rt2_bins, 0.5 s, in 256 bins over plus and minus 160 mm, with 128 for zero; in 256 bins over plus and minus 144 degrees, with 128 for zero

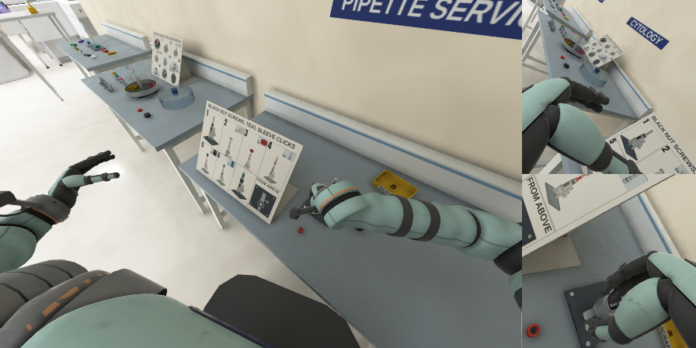R 396 -13 168, 0 0 -100, 98 19 0, 30, tips 13 18 104, 18 60 105, 3 61 105. L 248 465 329, 86 -50 -9, -49 -87 9, 81, tips 13 10 103, 18 -89 104, 3 -89 105. Base. Camera 111 30 623, 59 24 -77, 34 -94 -3

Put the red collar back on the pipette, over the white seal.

0 120 131 54 128 128 128 161 128 128 128 128 128 128 128 128 128 128 128 128 128 128 128 0 128 128 128 128 128 128 128 128 128 128 128 128
